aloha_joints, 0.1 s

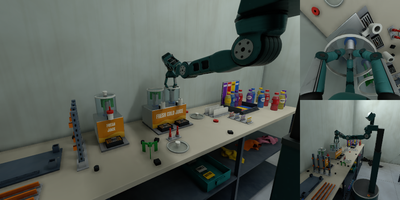R joints 6 72 42 -34 -91 -127, 693 -128 263, 1 1 -100, -39 92 0, 22, tips 0 -23 153, 15 9 150, -15 9 150. Torso joints 635. Base. Camera -184 528 452, 86 -45 -24, -47 -88 -4
[0.109, 1.258, 0.734, -0.590, -1.592, -2.214, 0.15, 0.000, -0.023, 0.153, 0.015, 0.009, 0.150, -0.015, 0.009, 0.150, 0.635, 0.000, 0.000, 0.000]

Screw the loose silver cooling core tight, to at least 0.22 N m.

[0.102, 1.298, 0.645, -0.621, -1.597, -2.134, 0.26, 0.000, -0.023, 0.153, 0.026, 0.015, 0.155, -0.025, 0.015, 0.155, 0.634, 0.000, 0.000, 0.000]
